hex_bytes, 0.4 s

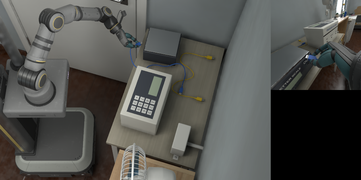R -1 1647 1037, 80 59 0, 0 0 -100, 3, tips 13 29 104, 17 52 105, 6 37 52. Base. Camera 1742, 0 90 43, 100 0 0

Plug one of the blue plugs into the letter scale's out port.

6C37C58E76767D991AFFF8087B58297EF84C822800800800800800800
